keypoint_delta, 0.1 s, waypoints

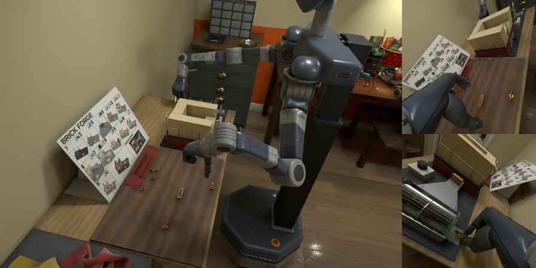R -51 787 1391, 6 100 -1, -20 0 -98, 0, tips 15 36 124, 17 49 125, 6 44 67, -10 42 59, -22 40 53. L 40 640 677, 0 100 0, 62 0 -79, 80, tips 15 1 124, 24 -94 126, 7 -94 126, -10 -41 66, -21 -39 60. Base. Camera 832, 5 59 80, 100 -8 0

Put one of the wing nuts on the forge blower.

R501504500498500500498500500t502508498i501497499m500500501r500500500l500500500 L500500500497500504503500497t500499500i500500500m500500500r500500499l501500499 B500500500
